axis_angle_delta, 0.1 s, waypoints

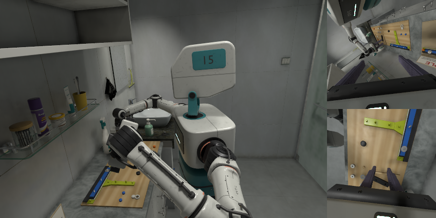R 436 -331 111, 1 0 -100, 97 -25 1, 42. L 383 168 425, 16 -86 -48, 38 51 -77, 128. Base. Camera 296 804 765, -11 -94 -33, -99 13 -7

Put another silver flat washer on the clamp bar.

right position: -6.5 -3.8 -0.2; rotation: -0.06 0.33 0.94 0.2
left position: 0.0 0.0 0.0; rotation: 0.89 -0.43 0.14 0.1
base: 0.0 0.0 0.0
